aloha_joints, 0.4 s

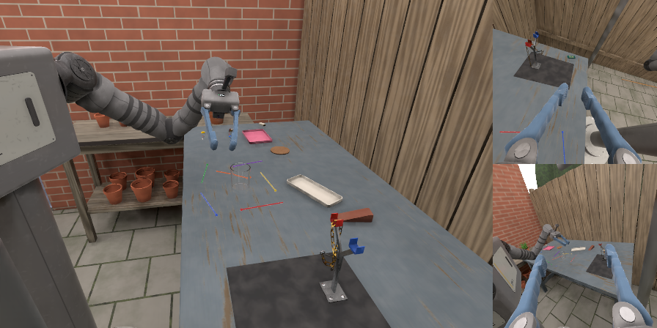R joints 16 36 60 138 -94 114 -40, 297 -306 1264, 53 85 -7, 85 -53 -4, 124. L joints 27 42 1 120 -120 107 -52, 488 206 1084, 30 -79 -54, -89 -43 13, 30. Camera 688 -404 1352, -20 87 -46, 97 23 1
[0.464, 0.738, 0.023, 2.087, -2.101, 1.861, -0.908, 0.24, 0.274, 0.633, 1.044, 2.407, -1.635, 1.994, -0.695, 1.00]

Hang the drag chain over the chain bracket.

[0.745, 0.645, -0.365, 1.807, -2.374, 1.825, -0.887, 0.24, 0.274, 0.632, 1.045, 2.407, -1.634, 1.994, -0.696, 1.00]
